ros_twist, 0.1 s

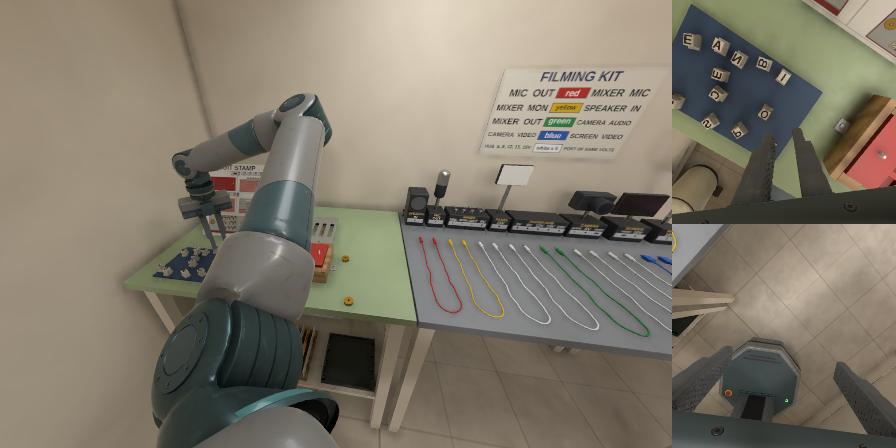R 514 -95 257, 0 0 -100, 0 -100 0, 128. L 70 784 101, 1 -1 -100, 100 5 1, 23. Base. Head 60 31. Camera 100 80 527, 43 74 -51, 86 -50 0

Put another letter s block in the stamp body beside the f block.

right_twist: {linear: {x: 0.000, y: 0.000, z: 0.000}, angular: {x: 0.00, y: 0.00, z: 0.00}}
right_gripper: {position: 0.128}
left_twist: {linear: {x: -0.263, y: 0.082, z: -0.009}, angular: {x: -0.03, y: 0.00, z: -1.05}}
left_gripper: {position: 0.023}
cmd_vel: {linear: {x: 0.000, y: 0.000}, angular: {z: 0.00}}
head: {pan: 0.00, tilt: 0.00}
